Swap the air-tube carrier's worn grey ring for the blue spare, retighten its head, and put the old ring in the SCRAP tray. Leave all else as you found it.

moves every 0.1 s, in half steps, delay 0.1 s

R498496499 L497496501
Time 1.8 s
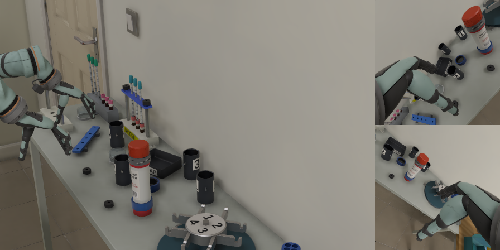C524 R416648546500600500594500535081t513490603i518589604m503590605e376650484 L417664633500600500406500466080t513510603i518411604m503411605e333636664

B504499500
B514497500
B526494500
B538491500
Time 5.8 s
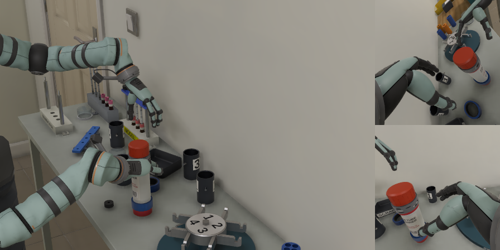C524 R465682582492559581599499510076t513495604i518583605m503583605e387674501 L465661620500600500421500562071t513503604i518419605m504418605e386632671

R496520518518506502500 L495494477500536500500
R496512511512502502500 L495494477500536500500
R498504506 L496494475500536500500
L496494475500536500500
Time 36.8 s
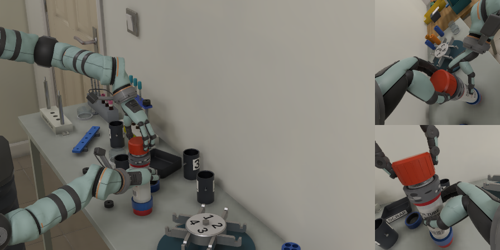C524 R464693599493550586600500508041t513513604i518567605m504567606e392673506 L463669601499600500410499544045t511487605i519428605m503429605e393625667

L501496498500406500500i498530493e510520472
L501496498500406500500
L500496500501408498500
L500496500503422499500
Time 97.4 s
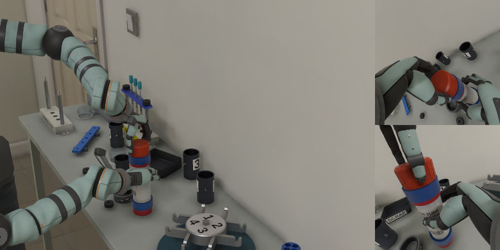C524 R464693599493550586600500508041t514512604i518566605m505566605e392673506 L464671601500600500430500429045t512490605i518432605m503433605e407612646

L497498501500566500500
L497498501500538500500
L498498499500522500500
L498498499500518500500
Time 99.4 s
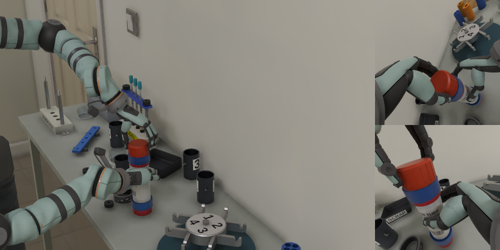C524 R464693599493550586600500508041t513512604i518566605m504566605e392674506 L463672601500600500402500521045t512490605i518431605m503433605e398613666

L498498499500556500500
L498498499500556500500
L498498499499556502500
L497498501500556500500
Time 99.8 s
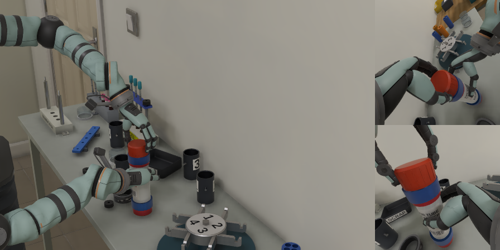C524 R464693599494550586600500507041t514512604i518566605m504566605e392674507 L464672601500600500420500559045t516490605i517431605m503434605e397610668

L497498501500556500500
Rt502543483i499474492m499487497 L496498499500554500500
R498498499500500500500 L498498499500494500500t494457484i501530492m501514495e500500500
hold
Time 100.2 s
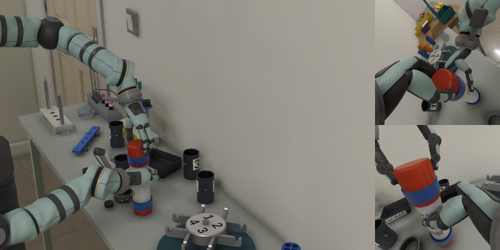C524 R464693599495550586600499506041t514511605i517565605m503565605e391674507 L464672602500600500434500575044t521490605i516431605m502435605e397611668

Lt491457484m502514496
hold
R498498499
Lt497464490i500525495m501512497
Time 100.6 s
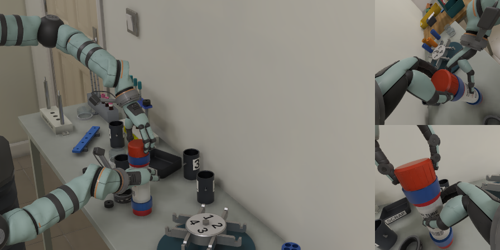C524 R464693599495550586600499506041t514511605i517565605m503565605e391674507 L464672602500600500430500572045t517490605i517431605m503434605e397610668

R498498499500496500500t501544482 L496496501500500500500t497486498i500510499m500505499
Rt500538488i500479495m501490498 L496496501500498500500t500501500i500499500m499500500
R498498499500494500500t500515498i500492499m500496500 L498498499500498500500t500501500m500499500
Rt501500500i500501500m499500500 L498498499500498500500t499502500i500499500m501498500
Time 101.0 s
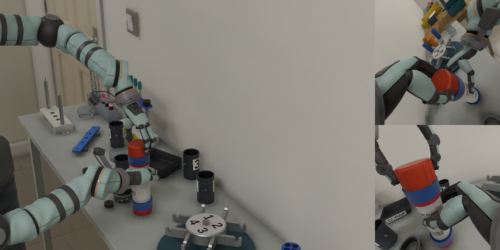C524 R464693599494550586600499508042t513511605i517566605m503565605e392674506 L464672602500600500429500570049t519492605i516429605m502433606e397610668

R498498499500494500500t501499500m500501500 L496496499500496500500t499502500i500499500m501498500
Rt500499500i500501500m500502500 L496496499500496500500t498504499i500496500m500495500
R498496499t500499500i500502500m500502500 Lt496509499i501489500m500491500
R498496499t500496499i500505500m500505500 Lt496512500i501485500m501486500
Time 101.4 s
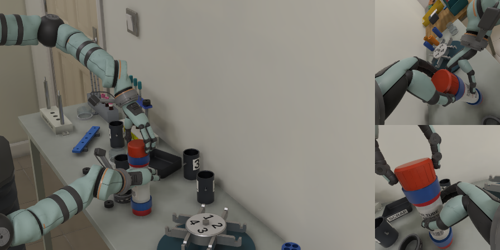C524 R464693599491550586599499510047t514508605i517568605m503567605e394673505 L464672602500600500427500569058t517496604i517423605m502427606e397610668

Rt499491499i500510500m500510500 Lt497508500i501491500m501490500
Rt499489499i500514500m501515500 Lt498503500i501498500
Rt499491500i500512500m501513500 Li500503500
Ri500505500m501506500 Li500504500
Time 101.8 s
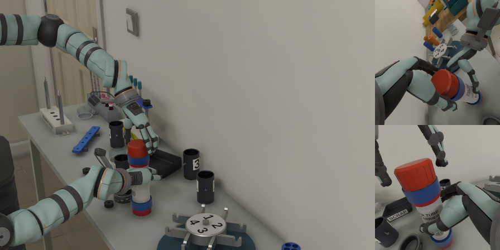C524 R464693599491550586599499510074t513497604i517583605m503583605e394673505 L464672602500600500427500569074t513504604i518417605m503418606e397610668

Rm500501500
Rm500499500
Rt500501500
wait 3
R498492493 L498490499
R500486483 L496482499
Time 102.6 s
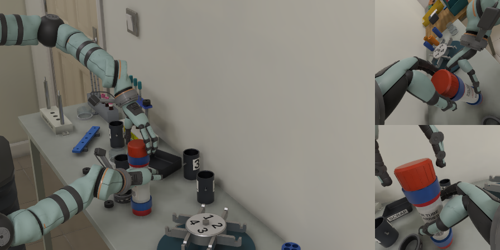C524 R464692598491550586599499510073t513497604i517583605m503583605e394673504 L464670602500600500427500569073t513504604i518418605m503418606e397609668

R501478466 L490470503501498498500
R502470454 L484462509501494498500
R503462444 L472460524500490500500
R503460437 L461464539499486502500
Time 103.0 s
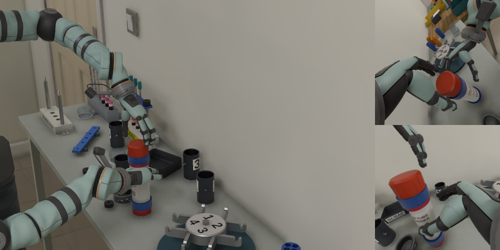C524 R465687589491550586599499510073t513497604i517583605m503583605e394671496 L461664604501600500424500565073t513504604i518418605m503418606e395605673

R504462442 L451476553499484502500
R503466450 L450494563500482500500
R500476464 L457516561500480500500
R499484478 L466536547499478502500
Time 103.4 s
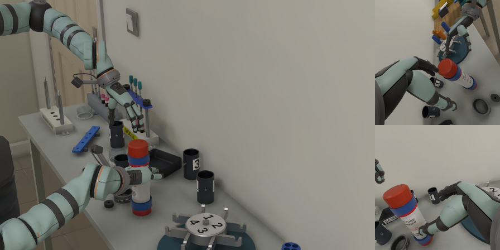C524 R465680578491550586599499510073t513497604i517583605m503583605e395668485 L450664618501600500415501552073t513504604i518418605m503418606e384602684

R500490489 L477556528499478502500
L488574511502480501500
R500498500 L496586501502480501500
L498590493500480500500
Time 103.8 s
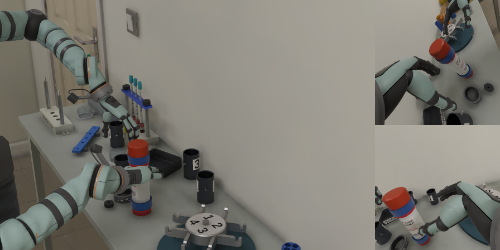C524 R466680577491550586599499510073t513497604i517583605m503583605e395667484 L448679621500600500408500540073t513504604i518418605m503418606e381614684

L501592492500480500500
L498590493501480498500
L498582495501482498500
L498570495501484498500
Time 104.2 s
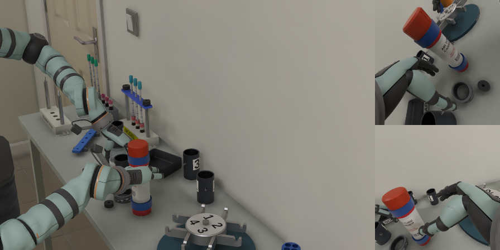C524 R466680577491550586599499510073t513497604i517583605m503583605e395667484 L449699619500600500403500526073t513504604i518418605m503418606e380630678

L498548495500488500500
L499528497500492500500e501518485
L498512499
L498502499
